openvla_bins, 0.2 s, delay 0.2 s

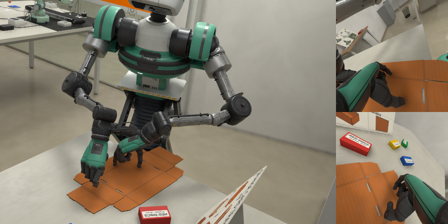R -230 229 1231, -13 87 47, -10 46 -88, 22, tips 16 21 106, 17 72 108, 6 44 74, -10 40 66, -22 39 59. L -153 193 1374, -14 90 41, 99 13 6, 50, tips 22 -2 125, 15 -90 126, 6 -43 69, -10 -41 62, -22 -40 56. Base. Camera 772, 14 -90 -41

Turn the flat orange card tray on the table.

128 128 128 128 128 128 59 128 128 128 128 128 128 128 128 128 128 128 128 128 128 128 129 120 124 128 126 127 157 125 130 128 128 127 128 128 128 128 128 128 129 128 128 129 128 128 128
